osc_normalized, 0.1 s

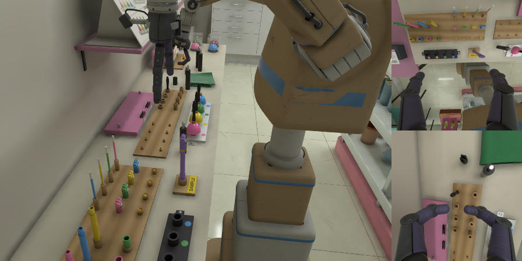R 451 -587 161, 27 -15 -95, -96 -1 -27, 25, tips 0 -21 130, 0 20 130. L 341 224 409, 0 0 -100, 0 -100 0, 126, tips 0 75 146, 0 -74 147. Base. Camera 216 854 677, 7 -85 -52, -99 -10 3

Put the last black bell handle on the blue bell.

[0.040, -0.007, -0.052, -0.091, 0.022, 0.247, 0.61, 0.000, 0.000, 0.000, 0.000, 0.000, 0.000, 0.000, 0.000, 0.000, 0.000, 0.000, 0.000, -1.00, 0.000, 0.000, 0.000, 0.000, 0.000, 0.000, 0.000, 0.000, 0.000]
